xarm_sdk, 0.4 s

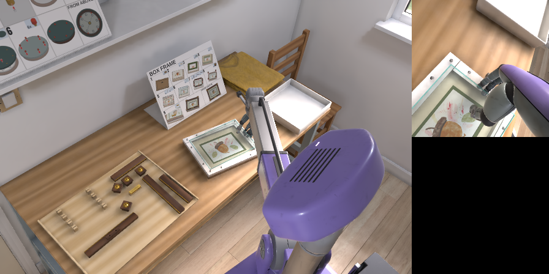R 699 -410 65, 5 57 -82, -8 -81 -57, 34, tips 15 25 122, 21 78 123, 4 70 123, -12 71 120, -27 73 108. Base. Camera -173 553 1390, 52 -44 -73, -60 -80 6
arm.set_servo_cartesian([699.1, -410.4, 65.3, -145.0, 0.3, -5.7])
arm.set_gripper_position(311)
arm.move_thumb(14.9, 24.7, 121.6)
arm.move_index(21.4, 77.7, 123.1)
arm.move_middle(4.0, 69.8, 122.9)
arm.move_ring(-12.4, 70.6, 119.5)
arm.move_little(-26.9, 73.3, 107.7)
base.move(0.0, 0.0, 0.0)

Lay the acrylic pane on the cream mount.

arm.set_servo_cartesian([696.9, -429.8, 62.5, -145.0, 0.3, -5.7])
arm.set_gripper_position(281)
arm.move_thumb(14.9, 24.8, 122.3)
arm.move_index(21.3, 70.8, 122.7)
arm.move_middle(4.0, 70.0, 122.9)
arm.move_ring(-12.9, 71.0, 119.4)
arm.move_little(-27.2, 72.5, 107.5)
base.move(-0.1, 0.3, 0.0)
